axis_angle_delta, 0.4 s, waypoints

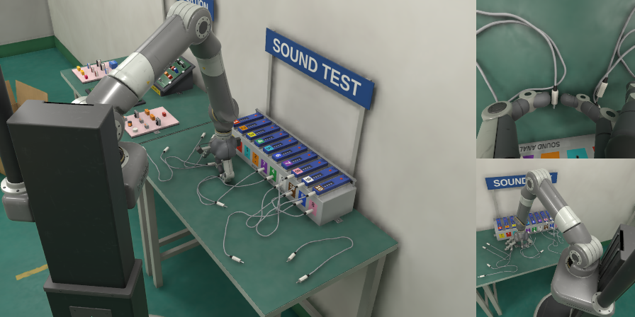R 518 -266 808, 3 2 -100, 90 44 3, 16, tips 0 -21 158, 30 124 157, 0 19 160, -30 124 157. Base. Camera -973 -443 1912, 82 7 -57, 9 -100 1

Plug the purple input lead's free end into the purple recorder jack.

position: -1.1 2.1 -0.4; rotation: -0.63 -0.78 0.02 0.2; gripper: 1.7; thumb: 0.0 0.0 0.0; index: 0.0 0.0 0.0; middle: 0.0 0.0 0.0; ring: 0.0 0.1 0.0
base: 0.0 0.0 0.0
